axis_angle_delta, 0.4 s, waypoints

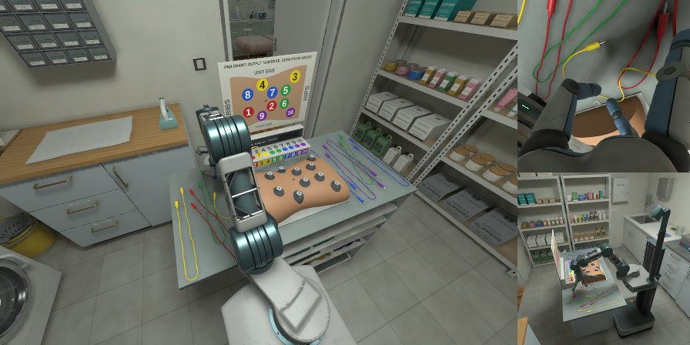R 575 45 973, -27 -5 -96, 19 -98 0, 19, tips 0 -19 157, 124 0 138, 0 19 157, -124 0 138. Base. Camera 15 133 1570, 65 -27 -71, -38 -93 0

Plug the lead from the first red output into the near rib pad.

position: 0.2 -0.4 -2.9; rotation: -0.10 0.06 0.99 3.9; gripper: 1.9; thumb: 0.0 0.0 0.0; index: 0.0 0.0 0.0; middle: 0.0 0.0 0.0; ring: 0.0 0.0 0.0
base: 0.0 0.0 0.0
